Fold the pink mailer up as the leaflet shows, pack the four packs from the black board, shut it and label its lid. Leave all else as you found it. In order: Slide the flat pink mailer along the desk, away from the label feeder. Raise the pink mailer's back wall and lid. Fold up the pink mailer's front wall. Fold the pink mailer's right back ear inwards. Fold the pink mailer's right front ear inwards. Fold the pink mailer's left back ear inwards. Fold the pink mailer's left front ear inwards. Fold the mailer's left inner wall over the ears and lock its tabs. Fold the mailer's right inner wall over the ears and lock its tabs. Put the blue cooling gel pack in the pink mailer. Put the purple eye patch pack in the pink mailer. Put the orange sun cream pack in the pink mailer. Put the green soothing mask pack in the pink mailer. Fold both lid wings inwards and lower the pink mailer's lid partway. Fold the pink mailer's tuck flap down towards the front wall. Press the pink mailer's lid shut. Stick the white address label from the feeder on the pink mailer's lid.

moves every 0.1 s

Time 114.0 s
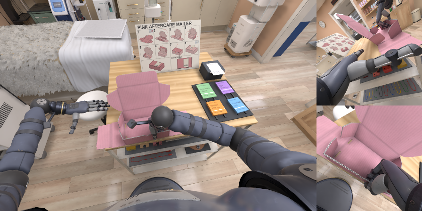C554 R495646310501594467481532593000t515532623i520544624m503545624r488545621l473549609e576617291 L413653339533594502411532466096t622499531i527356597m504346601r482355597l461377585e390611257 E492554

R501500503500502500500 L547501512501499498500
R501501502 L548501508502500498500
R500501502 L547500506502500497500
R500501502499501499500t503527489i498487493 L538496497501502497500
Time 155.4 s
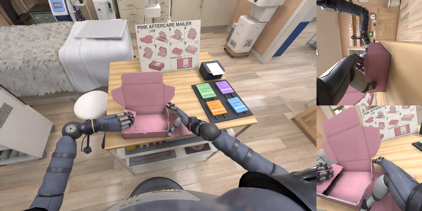C554 R509645330418558503502497600096t513463605i522627613m504653602r487631604l469625583e606617247 L461639328547554570412534533046t515485625i521424625m504423625r488422622l473420609e411630228 E492554

hold
Lt500475494
Ri501496503 Li500517496
hold
R496500498 L503502499500502501500t500476495
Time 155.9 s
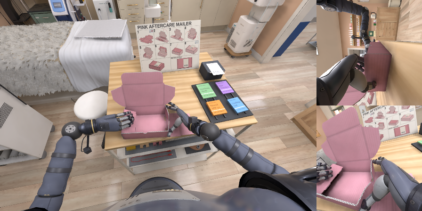C554 R509645330418558504502497600096t514463605i523625614m504653602r487631604l469625583e606617247 L461639328547554570412535533045t515483624i521423625m504423625r488422622l473420609e411630228 E492554

R495500497 L504502498500503501500
L504500498500503501500t500476495
L504499499i500516497
L504499499t500475495
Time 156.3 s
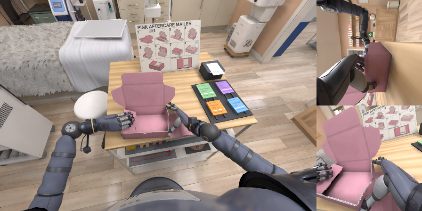C554 R509644329418558504503497600096t513463605i522625614m504653602r487631604l469625583e605618246 L461639328547555569412534534046t515485625i521425625m504423625r488422622l473420609e410630229 E492554

hold
Li500514497
Li500514498
Li500513498
L503498499
L503496499
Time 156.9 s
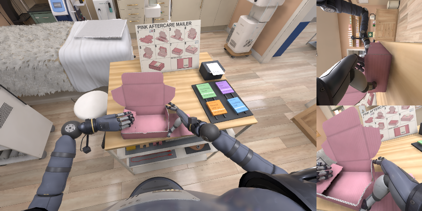C554 R509644329418558504503497600096t513463605i522625614m504653602r487631604l469625583e605618246 L461639328547555569412534534046t515485625i521425625m504423625r488422622l473420609e410629228 E492554

L504496500i500512498
R496501499500499500500 L504497500
L503498499t500475495i500511498
hold
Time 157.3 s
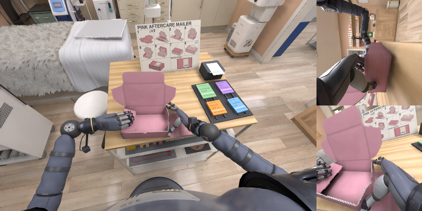C554 R509645329418558504502497600096t513463605i521626614m504653602r487631604l469625583e605618246 L461637328547555569412533534046t515484625i521425625m504423625r488422622l473420609e410629229 E492554

Li500510498
hold
Rt500501500i501507494l495494507
Ri502506496l497493508 Li500509498
R497500499i503505496l499495506
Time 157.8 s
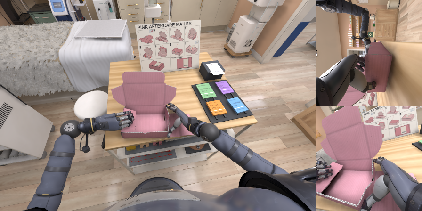C554 R509645329418557504502497600096t512463605i522629611m504653602r487631604l466620589e605618247 L461637328547554569412533534045t514484625i521424625m504423625r488422622l473420609e410629229 E492554

Rt501500501i503505496l500495505 L504500499i500509498
Ri503506494l500493506
Ri500507493l501492507 Lt502477495i500509499
Ri499503497l501494505 Lt503477495
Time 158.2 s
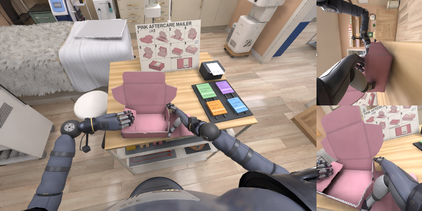C554 R509644329418558502501497600096t511463605i524635606m504653602r487631604l467612597e606617247 L462637328548554569412533534045t513483625i521424625m504423625r488422622l473420609e410629229 E492554

Ri497504495l501494504
Ri499502498l501491506 Li500509499
Ri500501499l500492505 Lt503478496
R498501500l500495503 Li501509499
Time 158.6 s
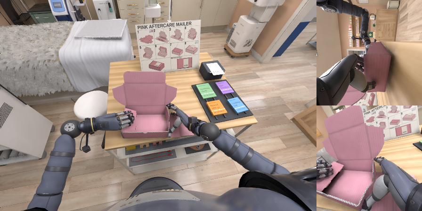C554 R509644329418558502501497600096t511463605i523636606m504653602r487631604l468603603e606617248 L462637328548554569412533534045t514483625i520423625m504423625r488422622l473420609e410629229 E492554

Rl501495503 Lt504479496
hold
Lt503479496
R498500500 L502500498
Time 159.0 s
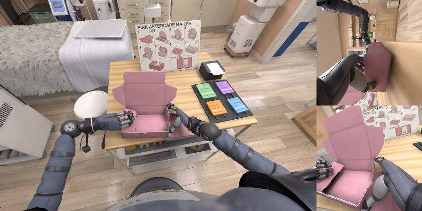C554 R509644329418558502501497600096t511463605i523636606m504653602r487631604l469600605e606617248 L462637328548554569412533534045t515483625i521423625m504423625r488422622l473420609e410629229 E492554

R498499500 L501501498t503480496i500508499
R498498499 L500501499
Rl500499501 L500501499
R498497500i500501499 L499500499t502481496
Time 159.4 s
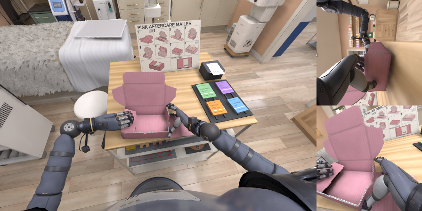C554 R509644328418558503501497600096t510463605i523636606m504653602r487631604l469599606e606617247 L461637328548554569412533535044t516482624i521422626m504423625r488422622l473420609e410629229 E492554

Lt501482496
R499498500 Li500509498
Lt501484497
hold
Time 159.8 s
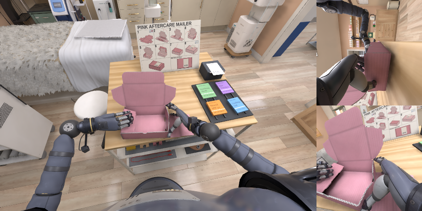C554 R509643328418558503501497600096t510463605i523635606m504653602r487631604l469598606e606617247 L461637328548554569412533535044t516481624i521422625m504423625r488422622l473420609e409629229 E492554

Lt500485497
Lt500486497i500510499
L501500499
Lt499487498i500511499
hold
Rl502508496 Lt499487498
Rl500508495 Lt499487498
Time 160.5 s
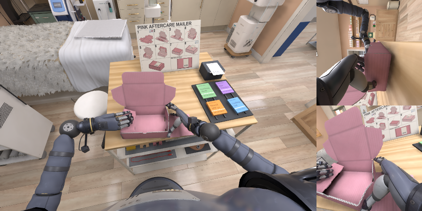C554 R508643328418558503501496600096t510463605i523635606m504653602r487631604l470600605e606617247 L461637328548554569412534535044t516482624i521423625m504423625r488422622l473420609e409629229 E492554

Rl498505497 Lt499487498
Rl496505496
Rl496506495 Lt499488498
Rl497507495
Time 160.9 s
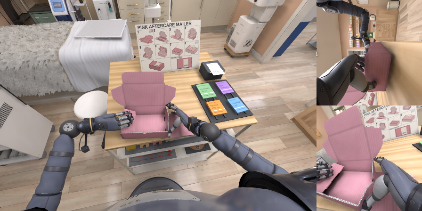C554 R508643328418558503501496600096t510463605i523635606m504653602r487631604l467609599e606617247 L461637328548554569412534535045t516483624i521423625m504423625r488422622l473420609e409629229 E492554

Rl497509493 Li500509499
Rl497508493 Lt499488498
Lt499489498
Rl499504495
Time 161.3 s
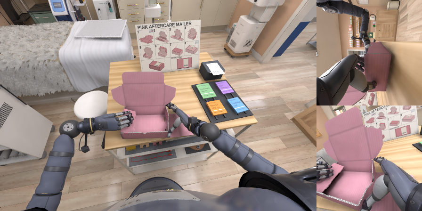C554 R508643328418558503501496600096t511463605i523635606m504653602r487631604l463619591e606617247 L461637328548554569412534535045t515483624i521423625m504423625r488422622l473420609e409629229 E492554

Rl499504495
Rl499504495
Lt498489498
L500501499500500499500i501508499
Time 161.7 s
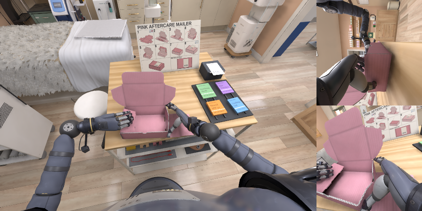C554 R508643328418558503501496600096t511463605i523635606m504653602r487631604l462623585e606617247 L461637327548554569413534535045t515483624i521424625m504423625r488422622l473420609e409629229 E492554

R500499500 L499501499500500496500i501507499
L499501500500501493500t499489499
R501499500 L498501500501501491500i500507499
R501499500 L498501500501500491500
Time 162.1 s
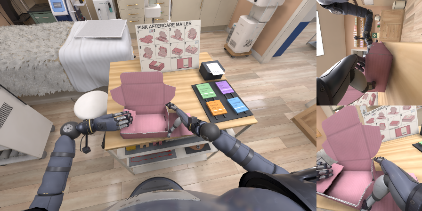C554 R509643328418558503501496600096t511463605i523635606m504653602r487631604l462623585e606617247 L460638327553550568416542535044t514483624i522424625m504423625r488422622l473420609e411630228 E492554

R501498500 L498501500500500491500i500506499
L498500500500500492500t500491499
L498500500501500495500t501492499i500505499
hold
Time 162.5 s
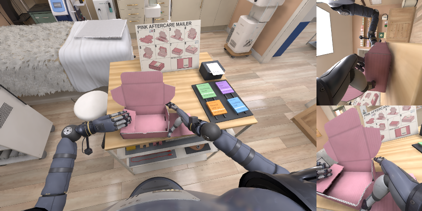C554 R509642328418558503502497600096t512463605i523635606m504653602r487631604l462623585e606617247 L459638327558543569421551535043t514481624i521425625m504423625r488422622l473420609e414631228 E492554

Lt501493499i499504499
Lt501494499
Rl502496505 Li500503500
Rl504497504
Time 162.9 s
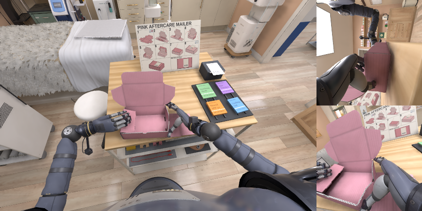C554 R509642328418558503502497600096t512463605i523635606m504653602r487631604l462623586e606617247 L459638327558543569421551535043t515482624i521425625m504423625r488422622l473420609e414631228 E492554

Rl505497504 Lt501495499i500502500
Rl501497504
Rl499490509
Rl499490509 Lt501495500i501501500
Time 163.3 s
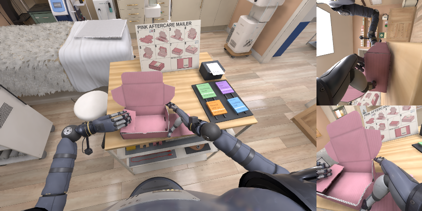C554 R509642328418558503502497600096t512463605i523635606m504653602r487631604l465616593e606617247 L459638327558543569421551535044t515482624i520424625m504423625r488422622l473420609e414631228 E492554

Rl501490508 Lt501496500
Rl503489507
Rl503489506 Lt500496499
Rl503489506
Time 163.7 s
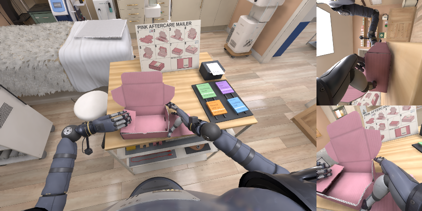C554 R509642328418558503501497600096t512463605i523635606m504653602r487631604l468602604e606617247 L459638327558543569421551535045t516483624i521424625m504423625r488422622l473420609e414631228 E492554

Rl503488505 Lt499496499i500501499
Rl503489504
Rl501495502 Lt499496500i500500499
Rl501496501 Lt499496500i500500501
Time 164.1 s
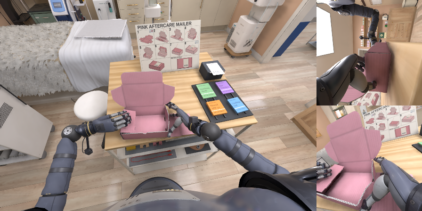C554 R509642328418558503502497600096t512463605i523635606m504653602r487631604l471590609e606617247 L459638327558543569421551535045t516483624i521423625m504423625r488422622l473420609e414631228 E492554

Rl500498500 Li500500501
Rl500500499
Rl500498500 Lt499497500
R500500500500500501500l501496500
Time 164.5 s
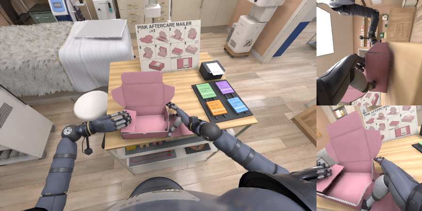C554 R509642328418558503502497600096t512463605i523635606m504653602r487631604l471588609e606617247 L459638327558543569421551535045t515483624i521423626m504423625r488422622l473420609e414631228 E492554

R499501500500500504500l501495500
R499503501500499506500 Lt499498500
R499503501499499506500
R499503501499499506500
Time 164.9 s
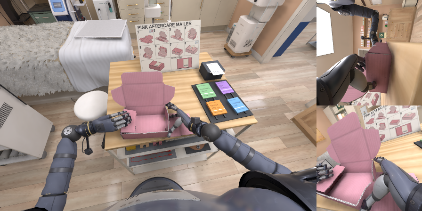C554 R509643329414552502500497600096t512463605i523635606m504653602r487631604l472583609e608615248 L459638327558543569421551535046t515484625i521423626m504423625r488422622l473420609e414631228 E492554

R498502501499499506500
R499502501499499505500l500500501 Lt500497499i501501499
R500502500l499499501
R500502500500500501500
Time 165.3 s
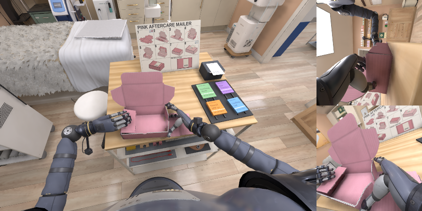C554 R508643329411546500499497600096t512463605i523635606m504653602r487631604l475583609e610614250 L459638327558543569421551535046t514484624i521423625m504423625r488422622l473420609e414631228 E492554

Rl497499501
R499501500l496500501
Rl495500500
R499504500
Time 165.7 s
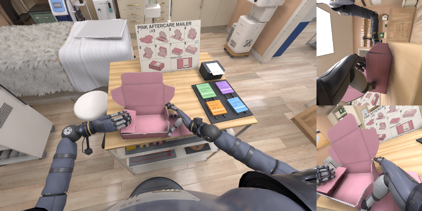C554 R508643329411546501499496600096t512463605i523635606m504653602r487631604l474583610e610614250 L459638328558543569421551535046t514484624i522423625m504423625r488422622l473420609e414631228 E492554

R499505500 Li500500501
Lt501497500
R499504500
Li499501500
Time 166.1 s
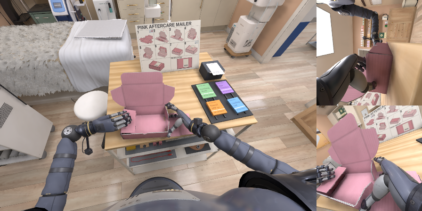C554 R508644329411546501499496600096t513463605i523635606m504653602r487631604l475583609e610614250 L459638328558543569421551535047t515484624i521423626m504423625r488422622l473420609e414631228 E492554

Rl497501500
Ri501490508l498502500
Ri500490508
Ri499490507l496503500 Lt501496500
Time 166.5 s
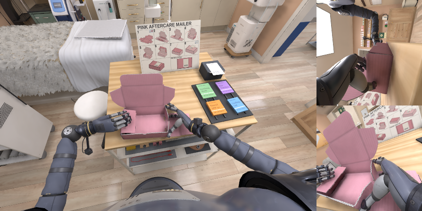C554 R508644329411545501499497600096t513463605i523627613m504653602r487631604l477583609e609614250 L459638327558543569421551535047t515484624i520423626m504423625r488422622l473420609e414631228 E492554

Ri499487508l494503500 Lt500496500
Ri499487507l492502500
Ri499486507l491502500
Ri500486506l491501500 Li501501500
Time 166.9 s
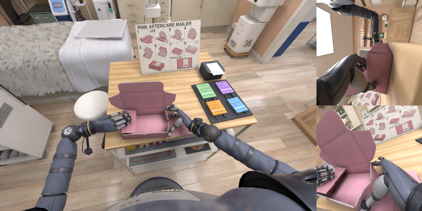C554 R508644329411545501500496600096t513463605i521616620m504653602r487631604l475584609e609614250 L459638327558543569421551535047t516484624i520423626m504423625r488422622l473420609e414631228 E492554

Ri501486506l491501500
Lt499495500
Ri501497501l499501500 L501500500
Ri502497501l501502500
Ri503497501l501502500 Li500501499
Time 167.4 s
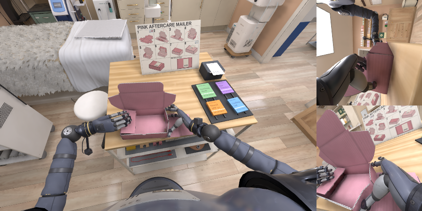C554 R509644329411545502500496600096t513463605i522611622m504653602r487631604l476584609e609614250 L459638327558543569421551535047t515484625i521423626m504423625r488422622l473420609e414631228 E492554

Ri502499500l501502500
Ri501502499l498501500
Ri499504498l494500500
Ri497505497l493500500 Li500499500
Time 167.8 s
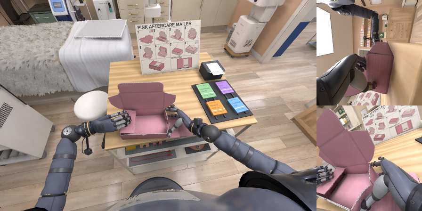C554 R509644329411545502500497600096t513463606i523611622m504653602r487631604l477585609e609614250 L459638327558543569421551535047t515485625i521423625m504423625r488422622l473420609e414631228 E492554

Ri496505497l493498500 Lt500494499
Rl493495501
Ri500504498l493493501 L502502501500501502500
Ri503504498l494491502 L502506502500502505500i500501501
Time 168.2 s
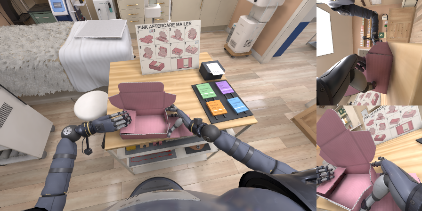C554 R508644329411545501499496600096t513463605i519613621m504653602r487631604l475585608e609614250 L459638327558544569421550535046t514484624i521422625m504423625r488422622l473420609e414631228 E492554

Ri505503499l495491502 L502508503500503508500
Ri503497501l496494502 L502509503499503509500
Ri502494503l498495502 L502510503499502510500t503497500
Ri500494503l499497501 L502510503499502510500
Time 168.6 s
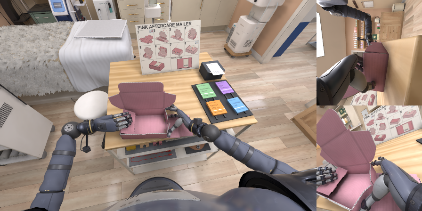C554 R508644329411546501499496600096t513463605i523612622m504653602r487631604l476581610e609614250 L459641328554551567416539538044t513482624i521422626m504423625r488422622l473420609e411630231 E492554

Ri498495502l499501500 L501508503500502507500t504498501
Ri497494502l498505499 L500505502500501504500
Ri496493502l496506498 Lt504498500
Ri496494502l494504499 L501502500t503498500
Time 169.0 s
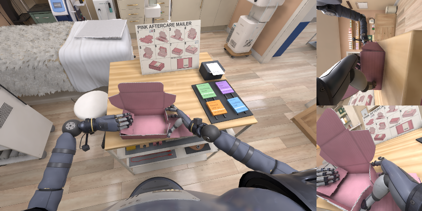C554 R508644329411545501499496600096t513463605i521610622m504653602r487631604l477583609e609614250 L459643329551554566414533539045t515482625i521422626m504423625r488422622l473420609e409629232 E492554

Rl492503499
Ri499494502l492502499 Lt500499500m500504500r500505500l500506500
Ri502494503l491502500 L500502501500498501500t500499500
Ri504494503l491501501 L499502501499497502500m500504501r500505500l500506500
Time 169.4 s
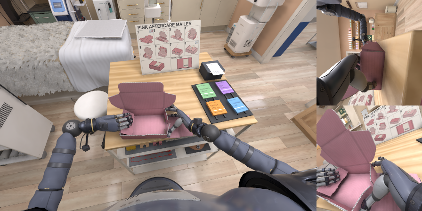C554 R508644329411545501499496600096t512463605i519609622m504653602r487631604l475584608e610614251 L459643329551555567414533539044t515483625i521422626m504425625r488425622l472423609e409629231 E492554

Ri506494503l494496502 L499502501499497503500m500504501r500506500l500506500
L499502501500497503500m500505500r500506500l500506500
Ri501502499l499500501 L498501501500497503500m500506500r500506500l500505500
Ri498505498l500502500 L498500501500497503500m500506500r500506500l500505500
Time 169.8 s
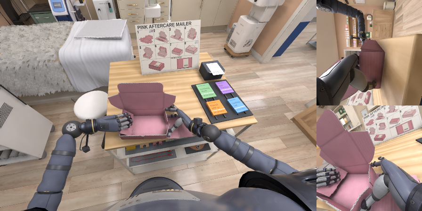C554 R508644329411545501499496600096t513463606i523608623m504653602r487631604l477582609e609614250 L459644329545557569411529534040t515482625i521422626m504431625r488433622l472432609e409629230 E492554

Ri497507497l500504500 L498500502500497503500m500505500r500506500l500505500
Ri497503498l497505499 L499501501500497503500t500494499i500503499m500502499r500499500l500499500
Ri500498501l494504499 L499501501500497503500t501485497i500508498m500503498
Ri501496502l491503499 L498501501500496503500t501483497i500509499m500504498
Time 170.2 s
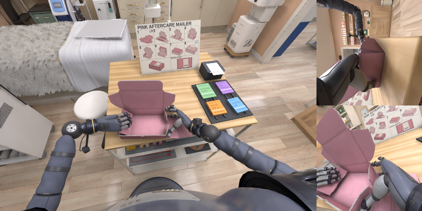C554 R508644329411545501499497600096t513463606i520612621m504653602r487631604l478586608e609614250 L458644330539559571408525530034t515478624i521425625m504434625r488435622l472433609e409629229 E492554

Ri503495502l492501499 L499501501500496503500t501483496i500509499m500505498
Ri504494502l492498500 L500500501500497503500t501483496i499508499m500506498
Ri505494502l492496502 L500500501500497502500t501484495i499508498m500506498
Ri504497502l493493503 L500500501500497502500t501481495i500511498m500510498r500502500l500502500
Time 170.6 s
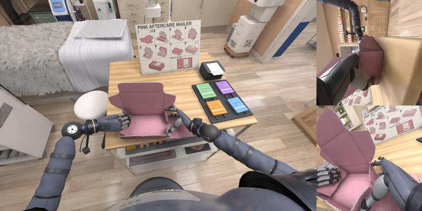C554 R508644329411545501499496600096t513463606i523607623m504653602r487631604l476585608e609614250 L457644330533561572406521525023t516471623i521430625m504436624r488434622l472432609e409629227 E492554

Ri501494502l493493503 L499501501500497503500i500511498r500504500l500504500
Ri498494502l494493503 L499501501500497503500t501481494m500510497r500504500l500504500
Ri495494502l495496502 L499501501500497503500t502479493i499511497m500510496r500505500l500504500
Ri494494502l495500500 L499501501500497502500m500510497l500503500
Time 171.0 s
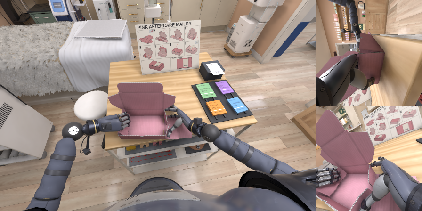C554 R508644329411545501499496600096t513463606i522604625m504653602r487631604l476580611e609614250 L457645330527562574404517521020t515471624i521433624m504439625r488439622l472437609e409629227 E492554

Ri494497501l496504498 Li500510498
Ri496504498l497504498 Lt503475491i500511497m501511496
Ri499509496l498504498 L498500501t503472489i500513497
Ri504510496l497507498 Lt504469487i500515496m501512495
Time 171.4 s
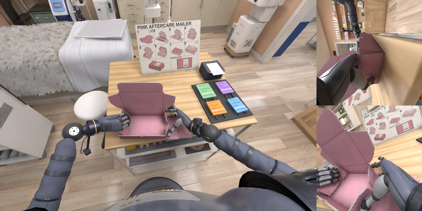C554 R508644329411545501499497600096t513463606i517607623m504653602r487631604l477583608e609614250 L456645330526562574403517520019t515470624i521434625m504439625r488441622l472439609e409629226 E492554

Ri509508497l495507499 L499500501m501513495
Ri505504498l492504501 Lt503471489m501514495r500502500l500502500
Ri501498501l493498502 Lt502478492i499511497m500512496
Ri498496502l493494503 L500500500
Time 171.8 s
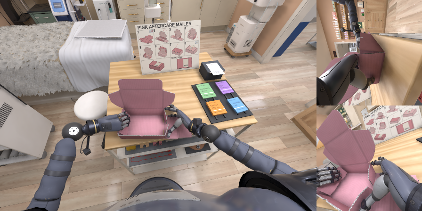C554 R508644329411545501499496600096t513463606i523614621m504653602r487631604l476587608e609614250 L456644331526562574403517520018t515470624i521434625m504440626r488442622l472440609e409629226 E492554

Rl494491503 L500498501
Ri498495502l494489503 L499497501t503475491
Ri498495502l495489501 L499497500t503472489i500513496m501513495
Ri499498501l494496500 L500497500t504469487i499514495
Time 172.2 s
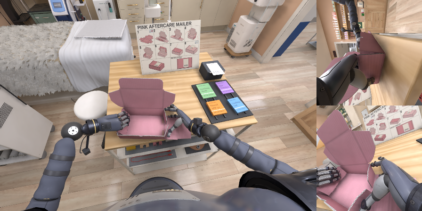C554 R508644329411545501499496600096t513463606i521609623m504653602r487631604l476581610e609614250 L456644331526562574403517520018t514471624i521435625m503440626r488443622l472440609e408629226 E492554

Ri500501499l494503499 L501496500t505467486i499515495m501514494
Ri501503499l495504498 Lt505466485i499516495m501515494r500502500l501502500
Ri502504498l497506498
Ri503506497l497509498 Lr501506497
